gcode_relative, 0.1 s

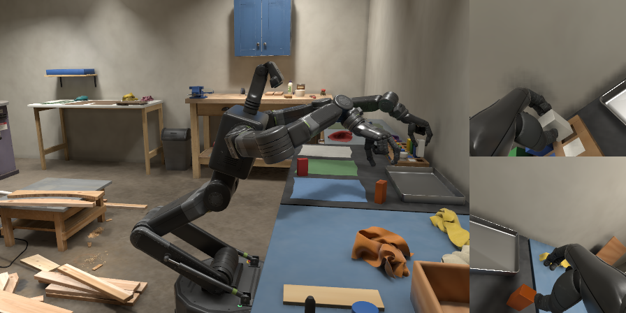R 579 -361 137, 22 -13 -97, 83 -49 26, 52, tips 15 13 124, 23 81 126, 6 80 125, -10 40 66, -21 39 60. L 818 101 106, 19 -1 -98, -98 7 -19, 19, tips 15 -28 125, 23 -63 125, 6 -62 126, -10 -43 56, -22 -41 51. Base. Camera 320 -1647 459, -17 96 -24, 99 17 -2

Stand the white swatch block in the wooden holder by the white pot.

T1 G91 G1 X0.0 Y0.4 Z0.2 A0.0 B0.0 C0.0 S52.4
T2 G91 G1 X-0.3 Y0.1 Z-1.4 A0.0 B0.0 C0.0 S4.8
